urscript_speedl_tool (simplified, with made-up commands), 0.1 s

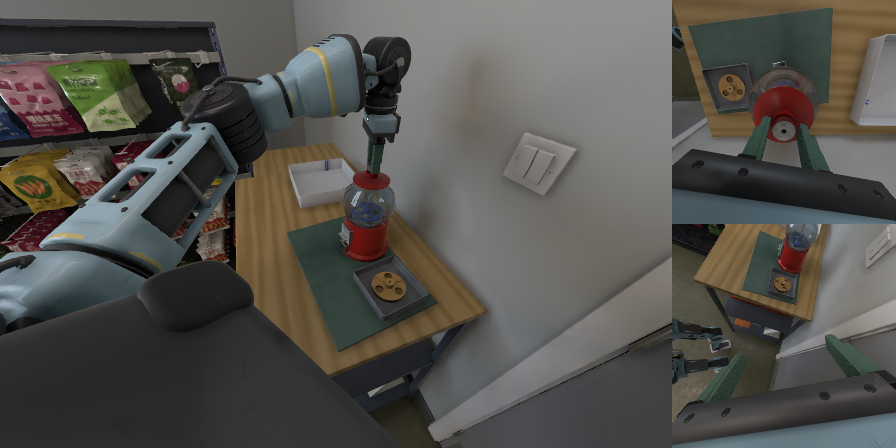R 288 154 -37, -15 78 61, 66 -38 65, 110. L 92 242 519, 0 100 1, -9 -1 100, 37. Base. Head 39 40. Camera 1370, 0 64 77, 100 0 0

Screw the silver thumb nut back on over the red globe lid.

right: speedl(in_tool([0.000, 0.000, 0.000, 0.00, 0.00, 0.00]), a=5)
right: rq_move(0)
left: speedl(in_tool([0.000, 0.000, 0.000, -0.04, -0.02, 0.83]), a=5)
left: rq_move(255)
set_base([0.000, 0.000, 0.00])
set_head([0.00, 0.00])
